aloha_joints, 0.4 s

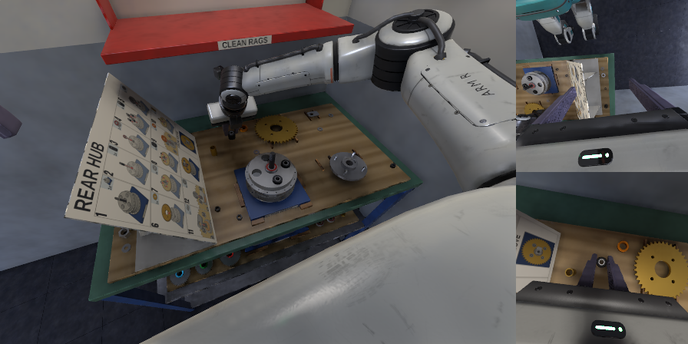R joints 97 26 -113 81 70 -57 -110, 656 -154 70, 50 -3 -86, -7 -100 0, 25. L joints 151 39 -120 96 136 -99 48, 386 212 382, 0 0 -100, 0 100 0, 128. Torso joints 337. Base. Head -24 52. Camera 139 -30 500, 57 -25 -79, -40 -92 0
[2.643, 0.676, -2.101, 1.677, 2.368, -1.729, 0.842, 1.00, 1.690, 0.447, -1.979, 1.411, 1.218, -0.992, -1.919, 0.19, 0.337, 0.000, 0.000, 0.000, -0.415, 0.904]

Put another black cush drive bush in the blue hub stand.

[2.644, 0.676, -2.101, 1.678, 2.368, -1.729, 0.842, 1.00, 1.818, 0.640, -1.970, 1.799, 1.179, -1.127, -1.773, 0.00, 0.338, 0.000, 0.000, 0.000, -0.413, 0.904]
